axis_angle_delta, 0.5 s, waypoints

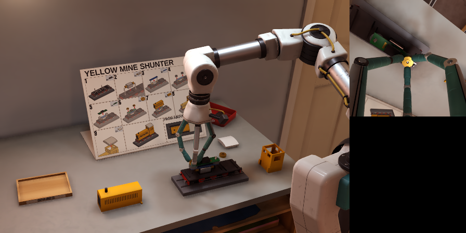R 495 58 93, 0 0 -100, 7 100 0, 19, tips 0 -16 199, 14 8 199, -15 7 199. Camera -419 768 878, 72 -50 -48, -54 -84 5

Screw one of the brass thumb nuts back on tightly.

position: 0.1 -0.1 2.0; rotation: 0.19 0.17 0.97 0.4; gripper: 1.5; thumb: 0.0 0.0 0.0; index: 0.0 0.0 0.0; middle: 0.0 -0.1 -0.1
